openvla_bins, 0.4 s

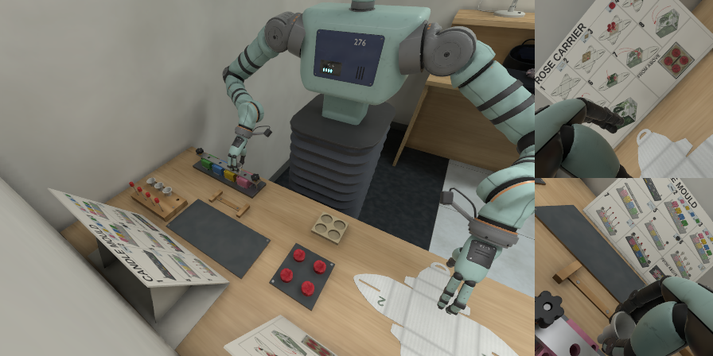R -108 -39 893, -2 77 63, -59 50 -63, 12, tips 13 26 104, 20 51 105, 5 51 105. L 355 208 475, 3 74 68, 56 -58 60, 81, tips 13 10 103, 18 -89 104, 3 -89 105. Base. Camera 1467, -3 -74 -67

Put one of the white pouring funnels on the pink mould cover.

143 128 135 127 127 129 0 128 128 128 128 128 128 128 128 128 128 128 128 128 128 128 255 128 128 128 128 128 128 128 128 128 128 128 128
